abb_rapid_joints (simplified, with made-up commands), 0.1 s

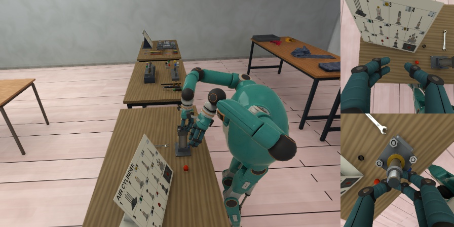R joints 112 19 -77 85 -77 88 36, 378 115 184, 1 -1 -100, -61 -79 0, 0, tips 0 -9 144, 12 12 147, -12 -5 141. L joints 131 120 -89 127 -78 93 -47, 332 422 336, 42 8 -91, 16 -99 -2, 30, tips 0 24 146, 12 -23 147, -12 -23 147. Torso joints 481. Base. Camera 286 1203 940, 15 -85 -51, -99 -15 -3
T_ROB_R: MoveAbsJ [112.4,19.3,-76.9,84.8,-76.6,87.9,36.1], v10, fine, tool0;
T_ROB_R: g_MoveTo 0.0;
T_ROB_R: Set_thumb [0.0,-9.1,143.7];
T_ROB_R: Set_index [11.5,11.8,146.5];
T_ROB_R: Set_middle [-11.5,-4.7,140.9];
T_ROB_L: MoveAbsJ [130.5,120.4,-88.6,127.2,-77.5,93.5,-47.4], v10, fine, tool0;
T_ROB_L: g_MoveTo 30.2;
T_ROB_L: Set_thumb [0.0,24.2,145.6];
T_ROB_L: Set_index [11.5,-23.2,146.6];
T_ROB_L: Set_middle [-11.5,-23.0,146.6];
Set_torso [481.4];
Set_base [0.0,0.0,0.0];

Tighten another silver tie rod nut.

T_ROB_R: MoveAbsJ [112.8,19.5,-77.4,84.7,-76.0,87.5,44.8], v20, fine, tool0;
T_ROB_R: Set_thumb [0.0,18.4,126.0];
T_ROB_R: Set_index [11.5,-17.2,131.6];
T_ROB_R: Set_middle [-11.5,-16.0,133.6];
T_ROB_L: MoveAbsJ [130.6,120.4,-88.5,127.2,-77.5,93.5,-47.3], v10, fine, tool0;
T_ROB_L: g_MoveTo 30.0;
T_ROB_L: Set_thumb [0.0,24.8,145.8];
T_ROB_L: Set_index [11.5,-23.3,146.5];
T_ROB_L: Set_middle [-11.5,-22.7,146.7];
Set_base [0.1,0.0,0.0];
